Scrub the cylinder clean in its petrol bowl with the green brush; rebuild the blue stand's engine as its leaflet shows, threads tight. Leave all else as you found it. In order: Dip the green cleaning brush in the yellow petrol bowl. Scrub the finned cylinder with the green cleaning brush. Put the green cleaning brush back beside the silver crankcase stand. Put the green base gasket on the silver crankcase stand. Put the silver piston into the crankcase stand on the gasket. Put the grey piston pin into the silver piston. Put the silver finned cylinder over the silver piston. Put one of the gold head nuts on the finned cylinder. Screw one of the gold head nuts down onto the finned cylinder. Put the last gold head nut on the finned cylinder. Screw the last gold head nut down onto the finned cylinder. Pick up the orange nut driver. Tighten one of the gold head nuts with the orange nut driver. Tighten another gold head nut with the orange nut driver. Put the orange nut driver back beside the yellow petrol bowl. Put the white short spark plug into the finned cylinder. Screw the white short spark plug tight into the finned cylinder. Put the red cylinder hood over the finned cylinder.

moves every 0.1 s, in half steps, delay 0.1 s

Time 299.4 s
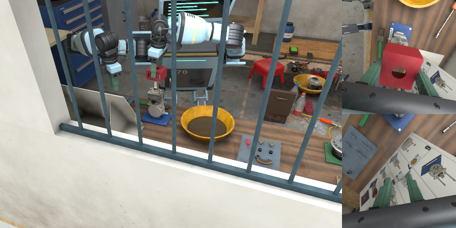C537 R439658508500600501558501419030e389629561 L484649524491599504467500406063e565609531

hold
L502500498500500500500
hold
Le499484510
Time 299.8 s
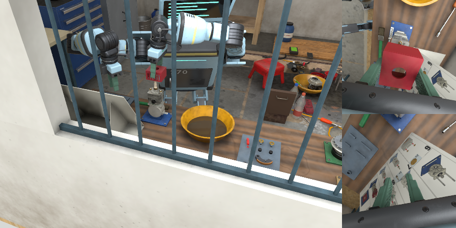C537 R440658508500600501558500419030e389629561 L484649524490599504467500406063e565608531

Le501468522
L500498502e501464526
Le499466526
L496500502e497474523
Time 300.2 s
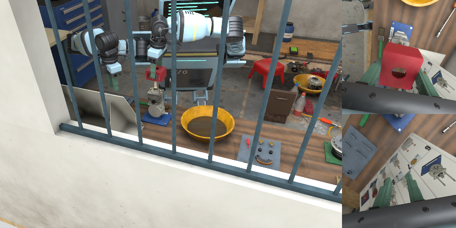C537 R440658508500600501558500419030e389629561 L484649524490599504467500406063e565601536

L493502505e493494507
L493504505500502498500
hold
hold
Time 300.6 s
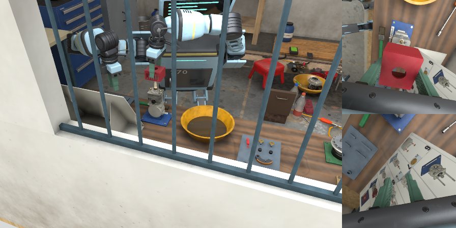C537 R440658508500600501558500419030e389629561 L482650525491600504466500406063e564600537

hold
L500512500500498500500e501514488
L500526500e503526477
L500540500e505534473
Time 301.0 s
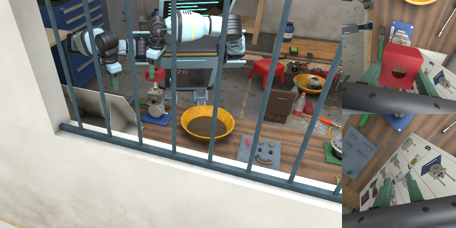C537 R440658508500600501558500419030e389629561 L482652525491600504467501406063e564603535

L500550500
L500554500
L500550500e501508494
L500540500e498496502
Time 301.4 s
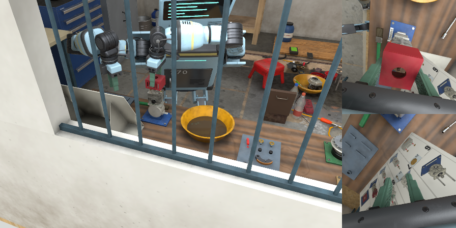C537 R440658507500600501558500419030e389629561 L483664525491600504467500406063e565608531

L500526500e498494504
L500512500e498496502
L500504500
hold
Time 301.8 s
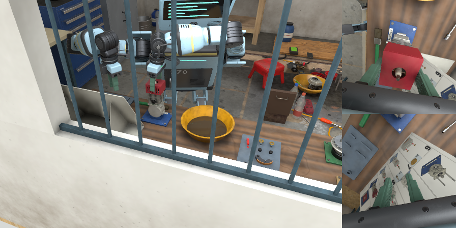C537 R440658508500600501558500419030e389629561 L482667525491600504467500406063e565607532

hold
B499499500
L504502500 B499498500
L508502497 B498496500
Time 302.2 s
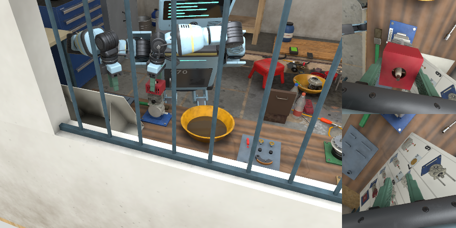C537 R439658508500600501558500419030e389629561 L483667525491599504467500406063e565607532

L511502495 B497494500
L515502494 B497493500
L517502492 B496491500
L521502489 B495489500
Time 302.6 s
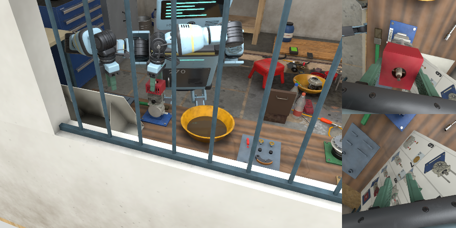C537 R437658509500600501558500419030e387629562 L483667525491599504467500406063e565607532

L525502489 B495488500
L525502489 B494487500
L527502487 B494487500
L529502487e526494499 B494486501
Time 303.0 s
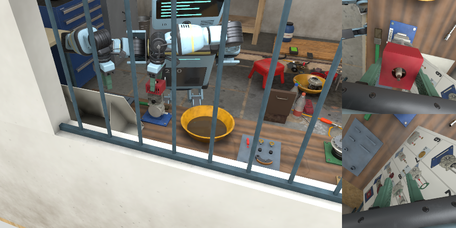C537 R431658511500600501558500419030e382629564 L483667525491599504467500406063e565607533

L529502489 B494486501
L529502487 B493486500
L529502487 B493486500
L527502489 B494486500
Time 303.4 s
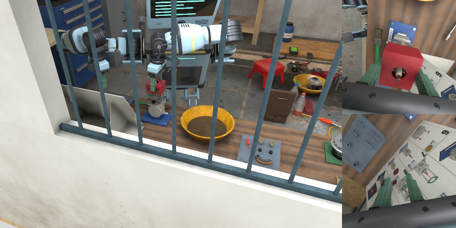C537 R425658514500600501558500419030e376629567 L483667525491599504467500406063e564607535

L525502491 B495488500
L523502489 B495489500
L521502489 B496490500
L517502492 B496492500
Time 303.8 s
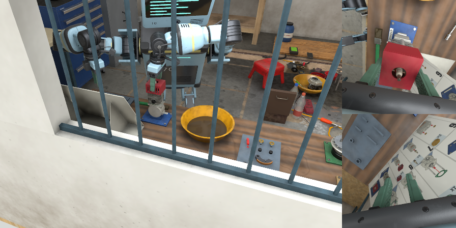C537 R419658516500600501558500419030e369629569 L483667525490599504467501406063e564608537

L513502492 B497493500
L509502495 B498495500
L506502497 B499497500
hold
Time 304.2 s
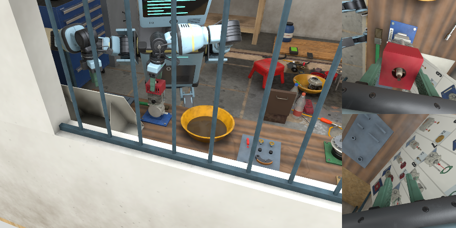C537 R417658517500600501558500419030e367629570 L482667525491600504467501406063e564608538

hold
hold
hold
L500502500
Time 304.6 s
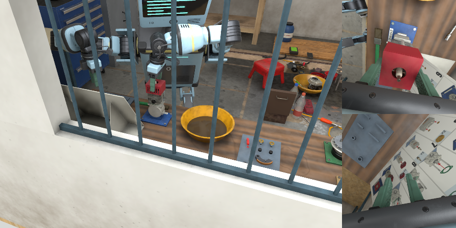C537 R417658517500600501558500419030e367629570 L482667525491600504467501406063e564608538

L500510500
L500516500e501518490
L500512500
hold
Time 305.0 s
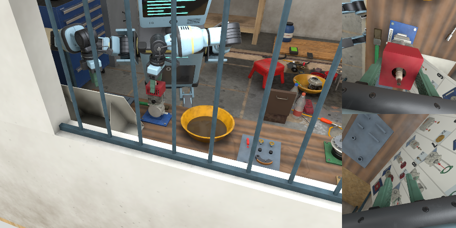C537 R417658517500600501558501419030e367629570 L482670525491600504467501406063e564610536

hold
hold
L500510498
L500518498
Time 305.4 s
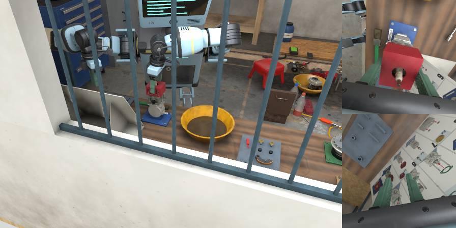C537 R417658517500600501558500419030e367629570 L482670525491600504467501406063e564610536

L500522500
L500520500
L500514500
hold
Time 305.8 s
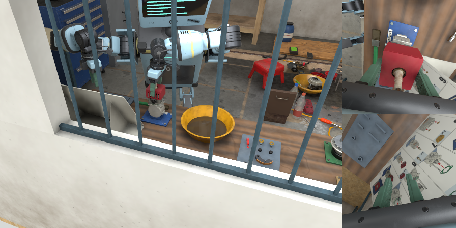C537 R417658517500600501558500419030e367629570 L482674525491599504467501406063e564612535

hold
L500514500
L500520500
L500526500
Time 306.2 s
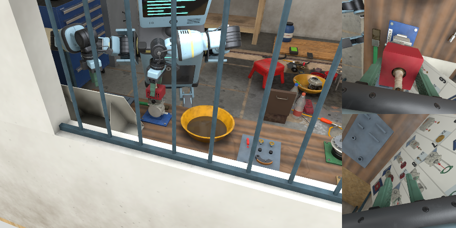C537 R417658517500600501558500419030e367629570 L482674525491599504467500406063e564613535

L500530500
L502530500500502500500
hold
hold
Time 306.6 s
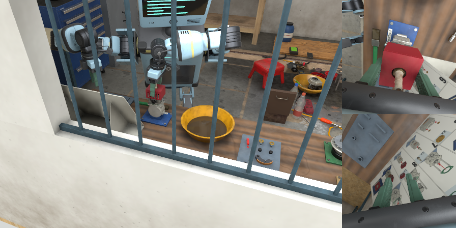C537 R417658518500600500558500419030e367629570 L482674525490599504467500406063e564613535

L502520500
L502512500
L502502500e498494502
L502494500
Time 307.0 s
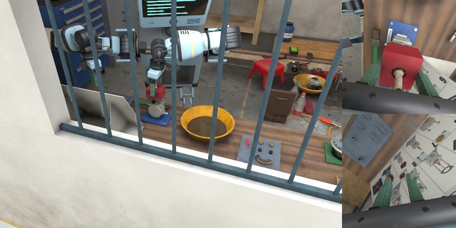C537 R417658517500600501558500419030e367629570 L482674525490599504467500406063e564613535

hold
L502492500
hold
hold
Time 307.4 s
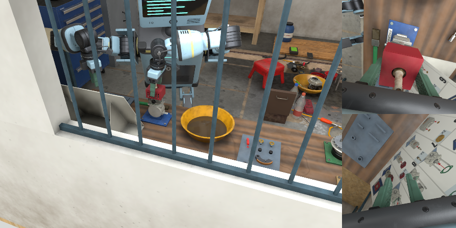C537 R417658517500600501558500419030e367629570 L482674525490599504467500406063e564612535

L502496500500502498518
L502498500
hold
L498500500500500500500
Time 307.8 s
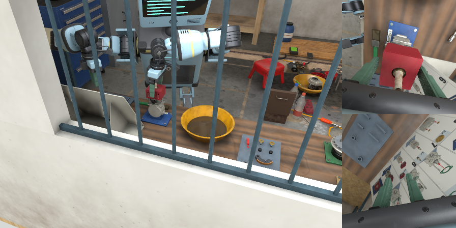C537 R417658517500600501558500419030e367629570 L483674525491600504466500406081e564612535

hold
L500500500
hold
hold
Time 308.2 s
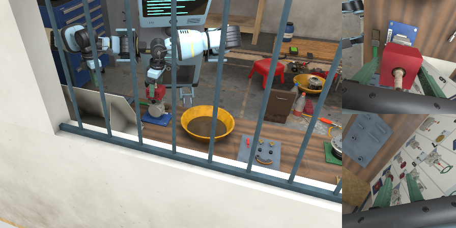C537 R417658517500600501558500419030e367629570 L482674525491600503466500406081e564612535

hold
L500474500
L500446500e502498502
L502428504e502494504
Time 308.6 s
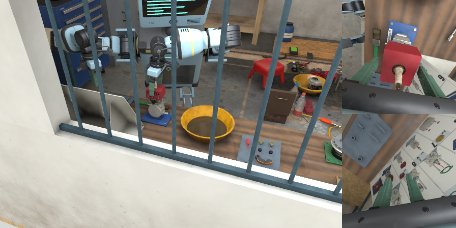C537 R417658517500600501558500419030e367629570 L482668525491600503466500406081e564611536

L505424509e503490506
L511424527e507486507
L518436546e515484510
L523444562e519490506
